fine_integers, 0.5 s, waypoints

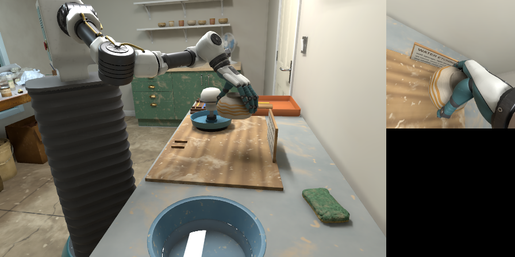R 389 -588 175, -7 1 -100, 43 -90 -4, 96, tips 14 -22 118, 22 109 123, 4 110 124, -12 107 121, -27 101 104. Base. Camera -165 -1188 412, 49 79 -36, 84 -54 -5
38857,-58752,17522,-30370,-6941,986,9600,1448,-2153,11750,2170,10881,12251,408,10955,12358,-1239,10749,12121,-2732,10130,10392,0,0,0

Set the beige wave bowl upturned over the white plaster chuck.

42884,-47069,21297,-27730,-14358,1078,9600,1280,-1580,11905,2114,9904,12544,366,10571,12434,-1238,10496,12197,-2758,10269,10358,2,-17,2
